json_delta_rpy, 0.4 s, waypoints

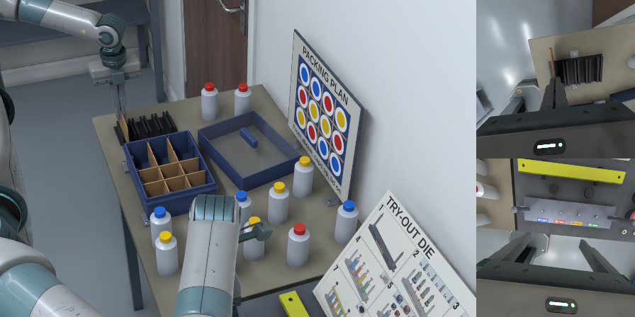R 417 -314 216, 0 0 -100, 0 -100 0, 128. L 392 551 79, 0 0 -100, 100 5 0, 2. Base. Camera 210 -1056 1228, 24 73 -64, 95 -30 1

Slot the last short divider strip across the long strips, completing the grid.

{"right": {"position": {"x": -0.4, "y": -0.1, "z": 0.3}}, "left": {"position": {"x": 4.8, "y": -13.1, "z": 74.4}, "rotation": {"roll": 0.1, "pitch": 0.4, "yaw": -7.5}, "grip": 0.00}, "base": {"forward": 0.0, "left": 0.1, "turn_left": 0.0}}
